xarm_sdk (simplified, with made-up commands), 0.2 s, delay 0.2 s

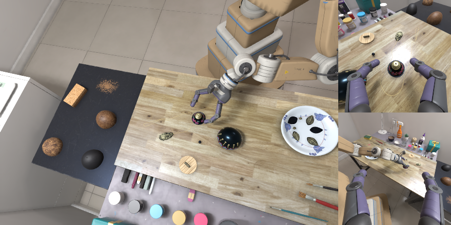R 297 68 361, 24 82 -52, 96 -27 2, 126, tips 0 -74 146, 0 74 147. L 496 330 67, 79 8 -61, 10 -100 0, 70, tips 0 44 144, 0 -43 145. Camera 619 589 839, -2 -38 -92, -87 47 -17
right.set_servo_cartesian([296.7, 67.9, 360.8, 177.6, -58.8, 76.5])
right.set_gripper_position(850)
right.move_thumb(0.0, -74.4, 146.1)
right.move_index(0.0, 73.6, 146.7)
left.set_servo_cartesian([495.7, 330.3, 66.7, -179.7, -52.6, 5.4])
left.set_gripper_position(471)
left.move_thumb(0.0, 43.6, 144.5)
left.move_index(0.0, -42.8, 145.3)

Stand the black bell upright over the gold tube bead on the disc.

left.set_servo_cartesian([495.8, 330.3, 54.9, -179.8, -52.7, 5.4])
left.set_gripper_position(467)
left.move_thumb(0.0, 43.5, 144.0)
left.move_index(0.0, -42.3, 144.8)
